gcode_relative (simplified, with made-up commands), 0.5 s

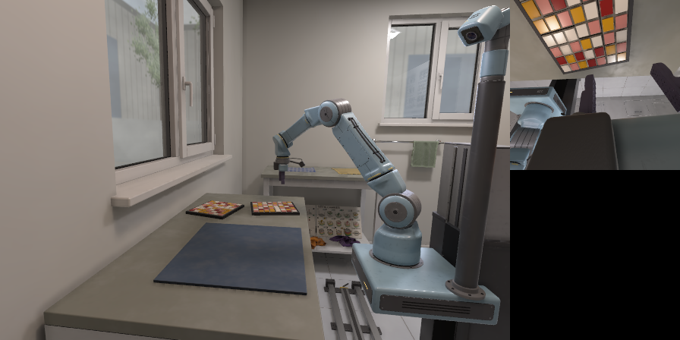R 468 -364 134, -3 -1 -100, 18 -98 1, 72. Base. Camera 413 978 386, 14 -98 -15, -99 -14 1

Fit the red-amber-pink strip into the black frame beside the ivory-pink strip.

G91 G1 X-55.5 Y22.5 Z37.9 A0.3 B-0.9 C-0.1 S72.0
